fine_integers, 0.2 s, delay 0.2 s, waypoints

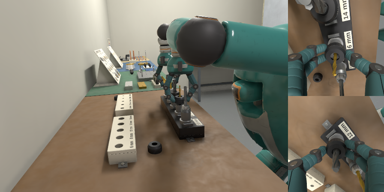R 372 -276 967, 1 -1 -100, -79 61 -1, 34, tips 0 -26 145, 12 24 146, -12 25 146. L 370 -42 965, 2 2 -100, -97 25 -2, 33, tips 0 25 145, 12 -25 146, -12 -25 146. Base. Camera 541 636 1175, -6 -96 -27, -99 8 -7
37151,-27635,96650,-13841,28179,-129,3354,0,-2612,14529,1152,2418,14620,-1152,2486,14614,37005,-4183,96481,-19002,24632,47,3342,0,2536,14478,1152,-2534,14580,-1151,-2498,14613,0,0,0

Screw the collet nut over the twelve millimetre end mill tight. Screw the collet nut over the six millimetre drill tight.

37104,-27604,96695,-308,31395,-57,1838,0,-1005,14027,1151,1417,14320,-1152,1385,14315,37126,-4041,96476,-6800,30471,-121,1913,0,1183,14047,1151,-1584,14333,-1151,-1453,14324,49,-16,0
